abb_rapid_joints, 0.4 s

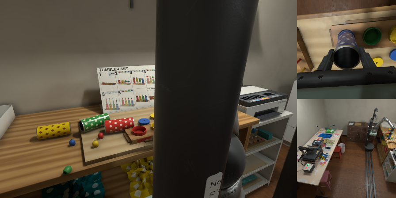R joints 20 26 -22 99 12 57 -45, 456 -302 158, 1 0 -100, 0 100 0, 58. Torso joints 467. Base. Camera -148 221 419, 86 -40 -33, -42 -91 1
MoveAbsJ [19.5,25.7,-21.6,99.2,11.6,56.7,-45.4], vmax, fine, tool0;
g_MoveTo 57.6;
Set_torso [467.2];
Set_base [0.0,0.0,0.0];

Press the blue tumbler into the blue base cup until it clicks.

MoveAbsJ [18.9,27.7,-22.6,100.3,13.4,54.1,-46.8], vmax, fine, tool0;
g_MoveTo 47.5;
Set_base [0.0,-0.2,0.0];
